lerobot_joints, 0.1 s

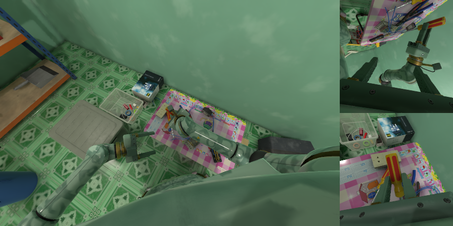R joints 26 18 -42 104 142 70 -5, 543 -115 392, 65 4 -76, 48 -79 37, 25. L joints 26 38 -42 108 113 -52 70, 399 37 475, -2 -94 -33, 80 -21 56, 85. Torso joints 18. Camera 298 -17 1013, 38 -11 -92, -29 -96 0
{"right_j1.pos": 26.2, "right_j2.pos": 18.0, "right_j3.pos": -42.5, "right_j4.pos": 103.8, "right_j5.pos": 141.6, "right_j6.pos": 70.0, "right_j7.pos": -4.7, "right_grip.pos": 23, "left_j1.pos": 25.6, "left_j2.pos": 38.4, "left_j3.pos": -42.4, "left_j4.pos": 107.8, "left_j5.pos": 112.8, "left_j6.pos": -51.9, "left_j7.pos": 69.8, "left_grip.pos": 77, "t1.pos": 17.8}

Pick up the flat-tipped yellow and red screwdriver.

{"right_j1.pos": 24.7, "right_j2.pos": 23.1, "right_j3.pos": -42.3, "right_j4.pos": 110.7, "right_j5.pos": 146.9, "right_j6.pos": 65.7, "right_j7.pos": -5.6, "right_grip.pos": 0, "left_j1.pos": 32.2, "left_j2.pos": 35.7, "left_j3.pos": -44.2, "left_j4.pos": 104.3, "left_j5.pos": 113.6, "left_j6.pos": -58.0, "left_j7.pos": 66.9, "left_grip.pos": 75, "t1.pos": 17.8}
